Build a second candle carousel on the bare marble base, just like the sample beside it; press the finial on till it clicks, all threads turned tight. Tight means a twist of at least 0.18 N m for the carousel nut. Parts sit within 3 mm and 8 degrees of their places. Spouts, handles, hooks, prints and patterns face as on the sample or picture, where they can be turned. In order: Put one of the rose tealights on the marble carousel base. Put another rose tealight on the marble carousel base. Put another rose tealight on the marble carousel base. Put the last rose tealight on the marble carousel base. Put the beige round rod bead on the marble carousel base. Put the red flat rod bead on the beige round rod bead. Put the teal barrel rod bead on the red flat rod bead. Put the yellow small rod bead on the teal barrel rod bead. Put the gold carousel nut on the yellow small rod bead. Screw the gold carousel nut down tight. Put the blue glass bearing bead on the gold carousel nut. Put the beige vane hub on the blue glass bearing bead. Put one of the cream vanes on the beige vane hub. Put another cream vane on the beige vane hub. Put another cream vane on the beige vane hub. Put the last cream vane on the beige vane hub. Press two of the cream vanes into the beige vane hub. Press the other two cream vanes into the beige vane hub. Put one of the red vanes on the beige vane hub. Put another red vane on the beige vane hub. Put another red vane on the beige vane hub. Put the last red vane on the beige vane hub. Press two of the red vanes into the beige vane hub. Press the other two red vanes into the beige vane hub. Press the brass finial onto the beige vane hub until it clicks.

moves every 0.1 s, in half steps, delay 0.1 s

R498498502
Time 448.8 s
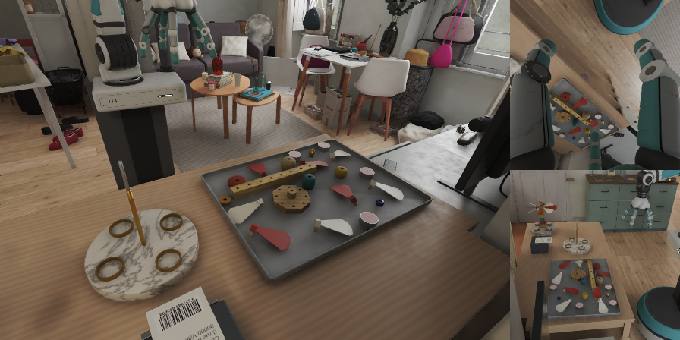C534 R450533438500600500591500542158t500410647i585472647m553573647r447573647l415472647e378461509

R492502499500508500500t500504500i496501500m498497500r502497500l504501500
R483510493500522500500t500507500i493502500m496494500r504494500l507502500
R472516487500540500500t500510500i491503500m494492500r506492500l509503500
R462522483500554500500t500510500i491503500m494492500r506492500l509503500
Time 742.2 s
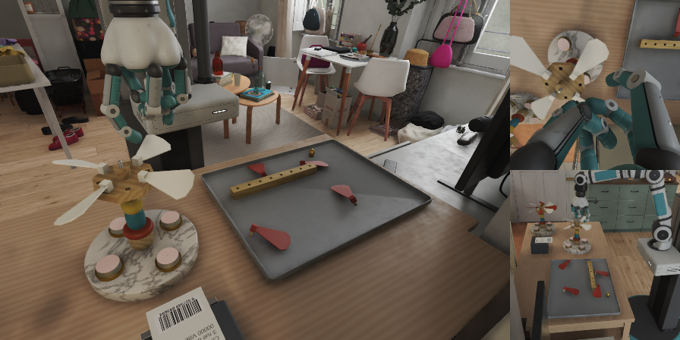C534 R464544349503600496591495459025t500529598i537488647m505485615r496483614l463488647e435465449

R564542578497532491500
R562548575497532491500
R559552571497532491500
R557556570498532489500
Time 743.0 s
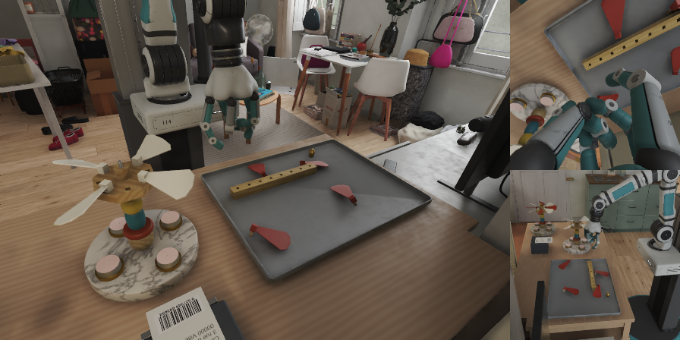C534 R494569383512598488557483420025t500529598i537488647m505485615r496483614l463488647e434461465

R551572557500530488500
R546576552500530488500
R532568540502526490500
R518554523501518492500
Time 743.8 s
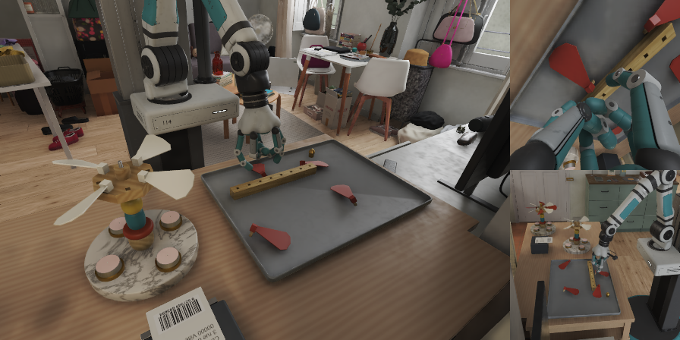C534 R507592397518597483529478407026t500529598i537488647m505485615r496483614l463488647e441463460

hold
hold
R496498499
R496498497
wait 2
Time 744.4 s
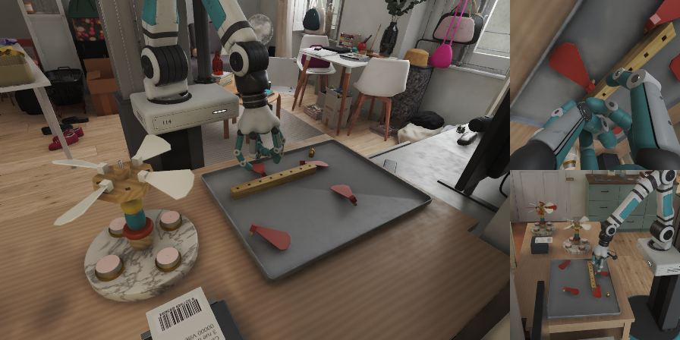C534 R507592397518597483529478407026t500529598i537488647m505485615r496483614l463488647e441463460

hold
Ri487505501l513504501
hold
Ri485505500l515504500
Ri491503499l510503499
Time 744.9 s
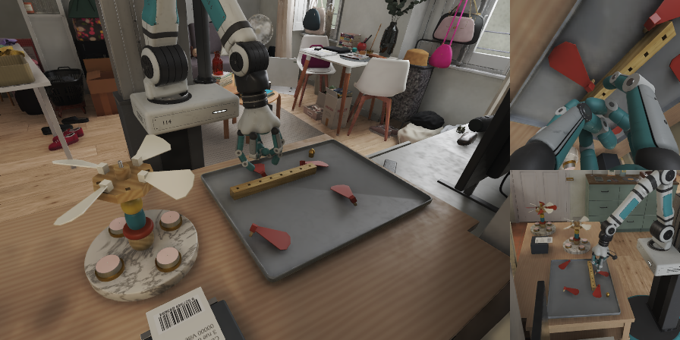C534 R507592397518597483529478407025t500529598i529491648m505485615r496483614l471491648e441463460

hold
Rl503501499
Ri499500499
hold
hold
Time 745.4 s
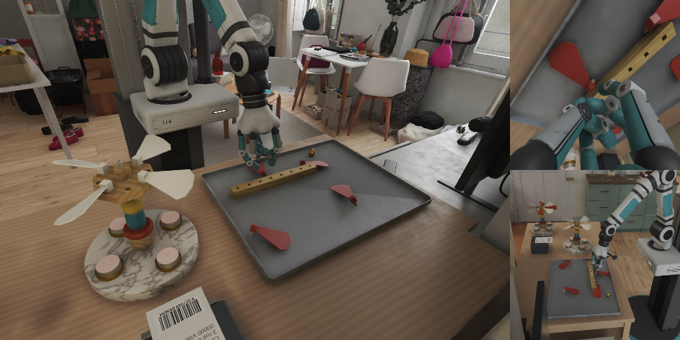C534 R507592397518597483529478407026t500529598i520494647m505485615r496483614l481494647e441463460

R496512501498502500500
R496526501498502502500
R498530502
R498526500
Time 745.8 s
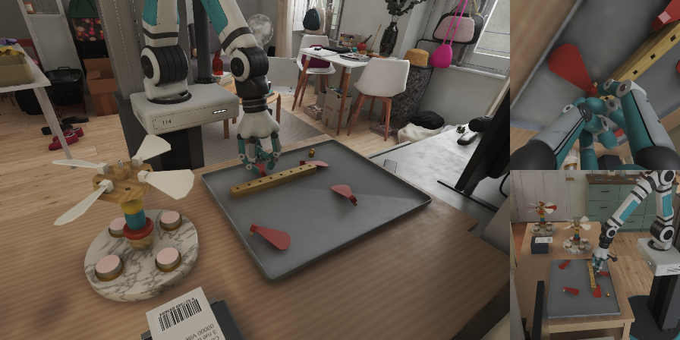C534 R507596397517597482529477407025t500529598i519494646m505485615r496483614l481494647e443463459

hold
R496502501
hold
hold
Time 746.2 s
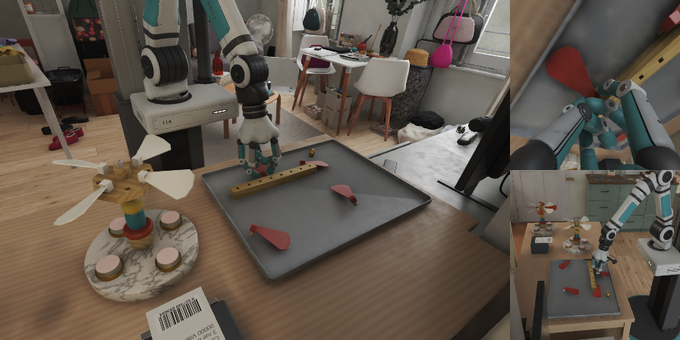C534 R507598397517597482529477407026t500529598i519494646m505485615r496483614l481494647e445464457

Ri492503500l508503500
hold
Rr516499481
hold
Ri496501499l504501499
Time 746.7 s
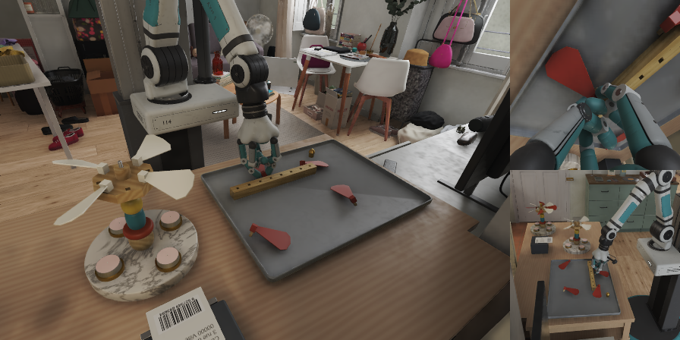C534 R507598397517597482529477407025t500529598i514496647m505485615r496483614l487496648e445464457

Ri494501499l505500498
Ri492501498l506500497
R498500500i491501496l507500495
Ri491500495l508500495
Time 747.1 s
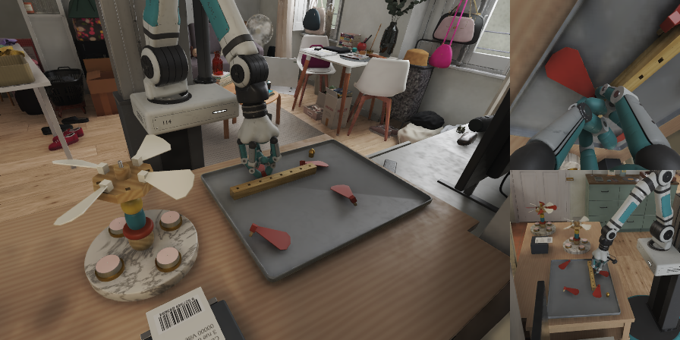C534 R507598397517597482529477407026t500529598i513496648m505485615r496483613l487496648e445464457

Ri491500493r517499481l509500494
hold
hold
R498474500
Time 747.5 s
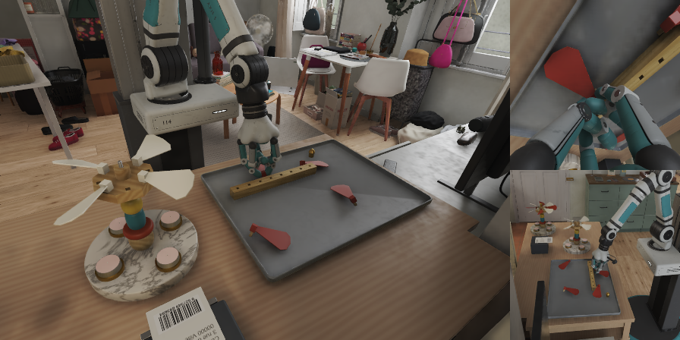C534 R507598397517597482529477407026t500529598i512496646m505485615r496483613l488496646e445464457

R496446499
R487430496500498502500
R473424489501496506500
R461418479503496509500
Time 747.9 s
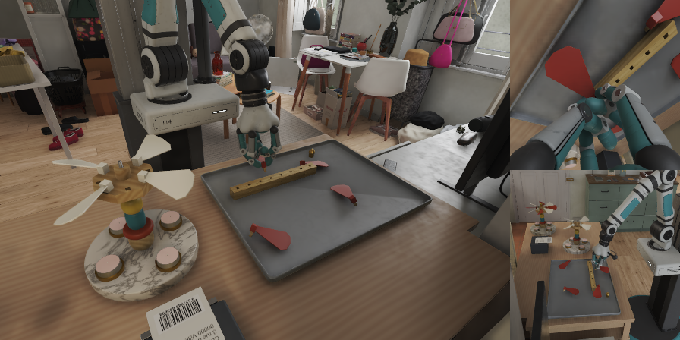C534 R505587397516597482530478407026t500529598i512496646m505485615r496483613l489496645e437462464

R450414469505496509500
R444414460505494509500
R441420452502494511500
R443426442502494511500
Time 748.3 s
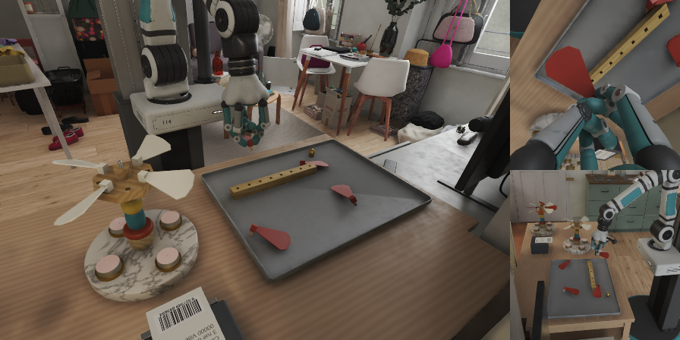C534 R496571391512598485534482408026t500529598i512496646m505485615r496483613l489496645e431461469

R444432434504494511500
R443440428504494511500
R442446425502494511500
R438452423502496511500
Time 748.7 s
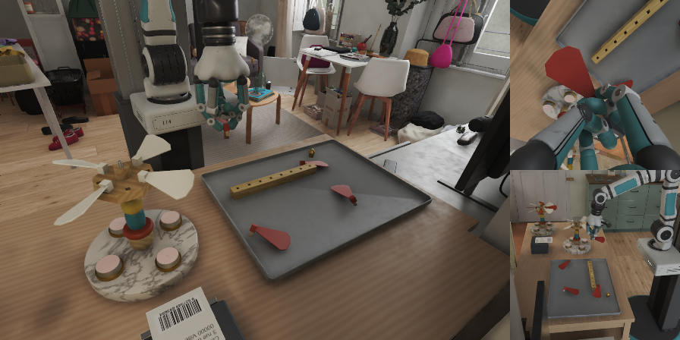C534 R483555377505599488540487409026t500529598i512496646m505485615r496483613l489496645e431461468

R436456422502496511500
R432464424502494511500
R425472427502494511500
R419484429503494509500
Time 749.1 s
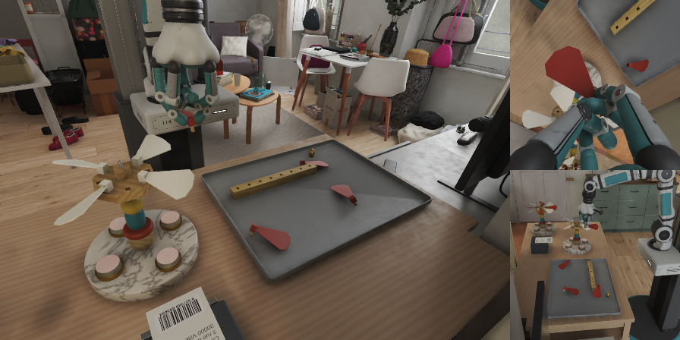C534 R469546360498600490544492411026t500529598i512496646m505485615r496483613l489496645e434462458

R415494437503494509500
R421510452503496509500
R431526466503496509500
R455538480503496509500
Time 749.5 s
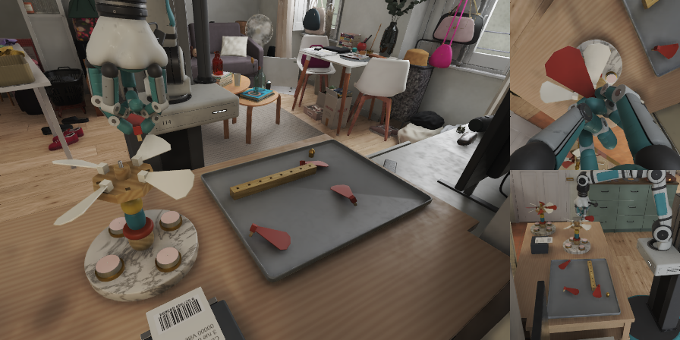C534 R450546345492599494549498413026t500529598i512496646m505485615r496483613l489496645e434465446

R477540492
R490524498
R495506503500500502500
hold
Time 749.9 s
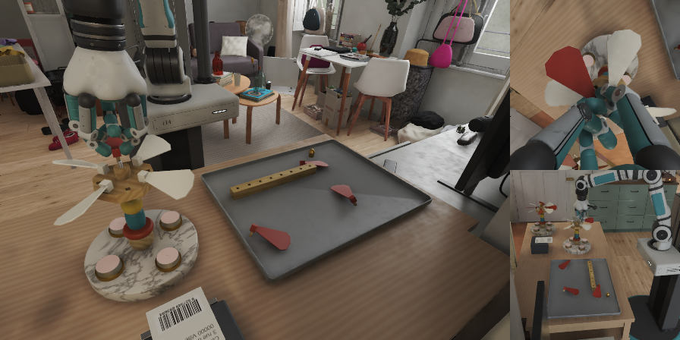C534 R445553343489599494550501413026t500529598i512496646m505485615r496483613l489496645e434466444

hold
hold
hold
R500498502
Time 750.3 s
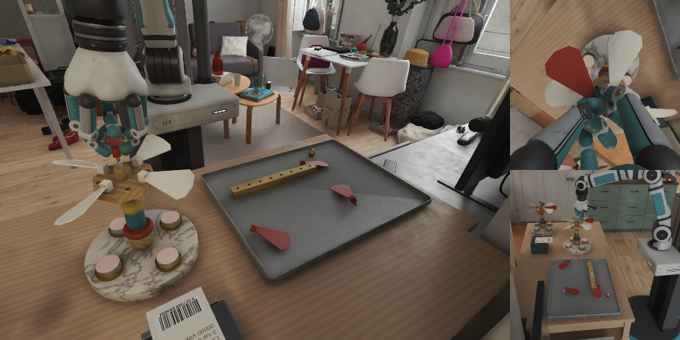C534 R445553343488599494550501413026t500529598i512496646m505485615r496483613l489496645e434466444

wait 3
R499502504
R501504506
R499504504
R500504502
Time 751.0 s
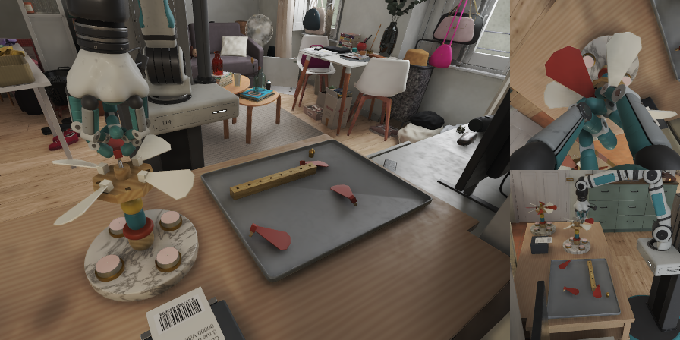C534 R445553344488599494550501413026t500529598i512496646m505485615r496483613l489496645e434466444

R498504502
R498504502
R498504502500498500500
R500504502
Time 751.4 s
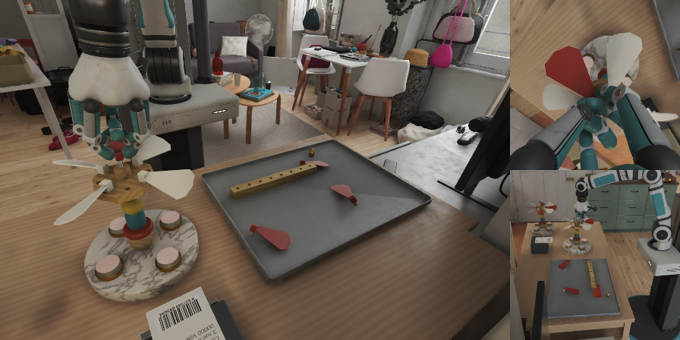C534 R445555343488599494550501413026t500529598i512496646m505485615r496483613l489496645e434466444

R500504502
R498504502
R498504502
hold
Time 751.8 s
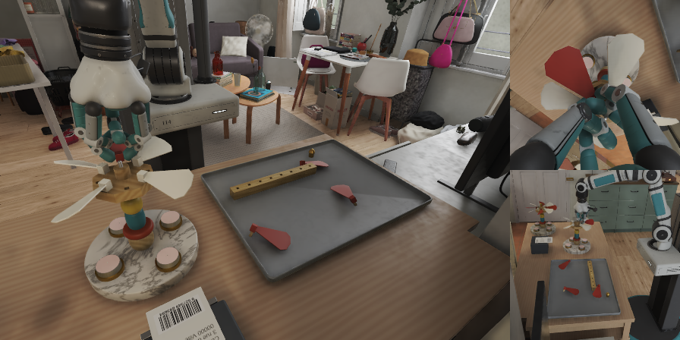C534 R445556344488599494551501414026t500529598i512496646m505485615r496483613l489496645e434466443

hold
hold
Ri507498500l493498500
Ri512496500l488496500
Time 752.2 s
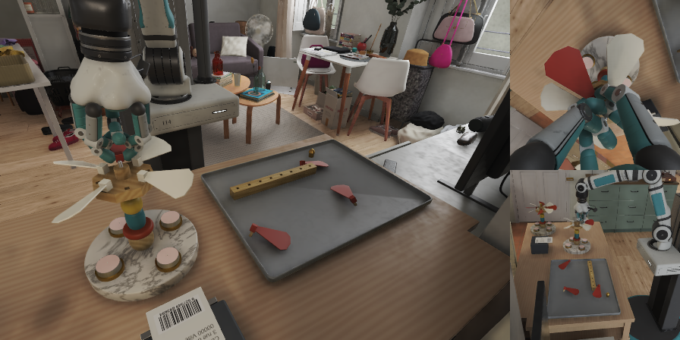C534 R445556344488599494551501414026t500529598i512496646m505485615r496483613l488496645e434466443

Ri512496500l488496500
Ri510497500l494498500
Ri505499501l499500501
Ri501501503l503503502
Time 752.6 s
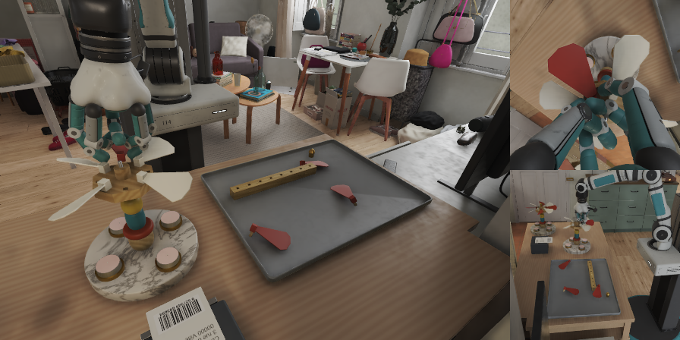C534 R445556344488599494551501414026t500529598i521493644m505485615r496483613l479492644e434466443

Ri494503502l507505501
Ri489505500l510506500
R498500502500498500500i489505500l509506500
R498498502i493503499l502501500
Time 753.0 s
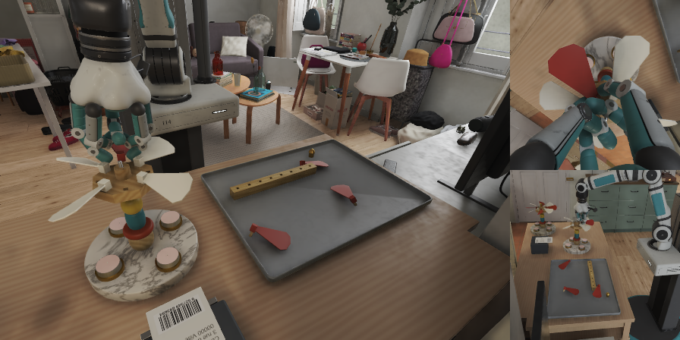C534 R445556344488599494551501414026t500529598i517495646m505485615r496483613l485496646e434466443

Ri498500498l496497499
Ri505497499l490492500
Ri511494500l490491500
Ri511494499l494496499
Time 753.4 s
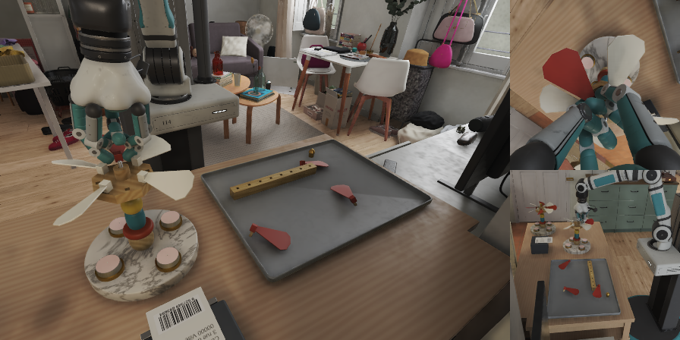C534 R445556344488599494551501414026t500529598i513496645m505485615r496483613l484495646e434466443

Ri504498500l501501499
Ri498502501l504504500
Ri496503501l504504500
Ri495504500l505505500
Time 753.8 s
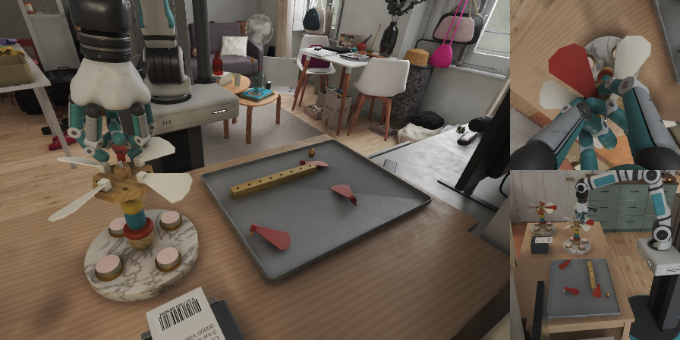C534 R445556344488599494551501414026t500529598i521492646m505485615r496483613l480492646e434466443

hold
Ri499500500l501500500
Rl499499500
Ri501499500
